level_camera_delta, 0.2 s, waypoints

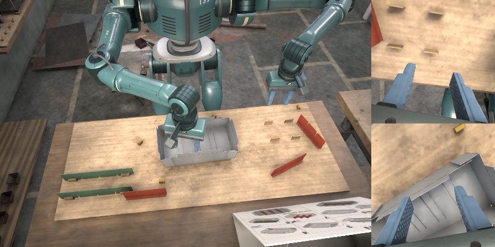R -14 678 431, 0 100 0, -98 0 22, 55. L 305 677 608, -1 100 -1, -100 -1 -2, 46. Base. Camera 833, -2 80 61, 100 2 0

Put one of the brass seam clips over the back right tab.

R487491459499535500490 L579524546500500500500 B500500500
